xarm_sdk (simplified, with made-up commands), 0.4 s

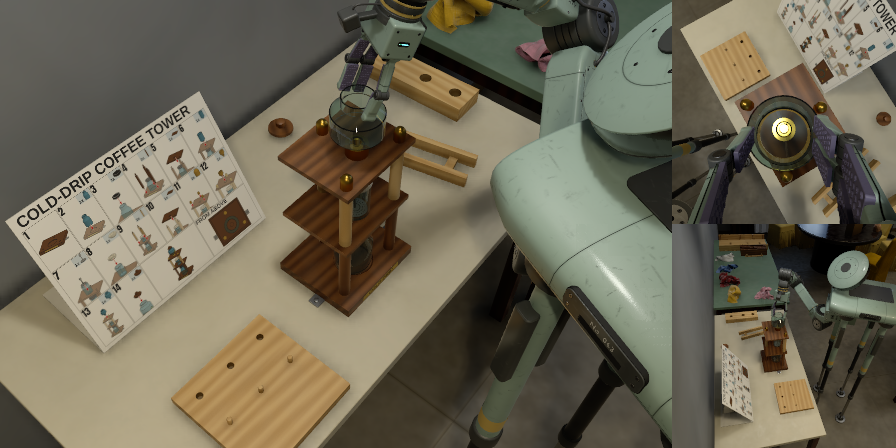R 505 196 442, 3 34 -94, 100 -10 0, 61. Base. Camera -215 581 1156, 56 -27 -78, -43 -91 0
arm.set_servo_cartesian([505.1, 196.5, 442.2, -179.7, -19.9, 84.4])
arm.set_gripper_position(433)
base.move(0.0, 0.0, 0.0)

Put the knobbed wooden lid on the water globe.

arm.set_servo_cartesian([505.2, 196.5, 447.8, -179.6, -19.9, 84.4])
arm.set_gripper_position(484)
